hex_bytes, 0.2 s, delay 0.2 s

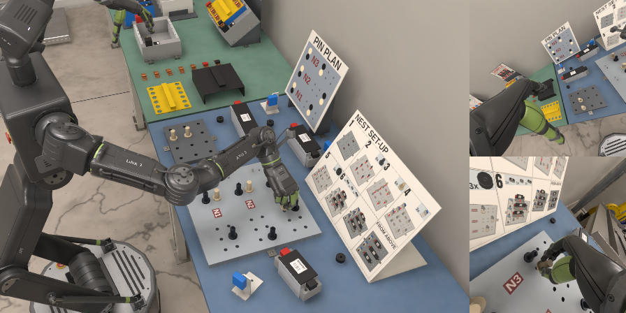R 151 1129 991, 0 100 -1, 61 -1 -79, 9, tips 15 34 125, 24 58 125, 6 58 126, -10 43 58, -22 42 52. L -307 739 1318, 0 100 0, -85 0 -53, 96, tips 15 12 123, 21 -106 124, 4 -106 125, -13 -107 122, -28 -104 102. Base. Camera 1174, 0 69 73, 100 0 0

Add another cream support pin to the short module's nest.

809806849800800800FFF800800800800800800800800800800800800800800800800800800800800800000800800800800800800800800800800800800800800800800800800
